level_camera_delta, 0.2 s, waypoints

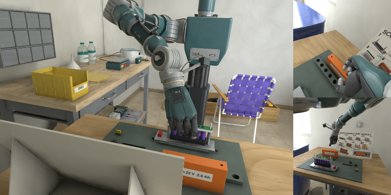R 134 289 496, 24 96 16, 9 14 -99, 14, tips 17 26 107, 17 68 108, 6 43 74, -10 40 66, -21 39 59. Base. Camera 1250, 1 35 94, 100 -4 0

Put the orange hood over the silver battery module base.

R502499479502518500501t500499500i500500500m500500499r500500500l499501500 B500500500
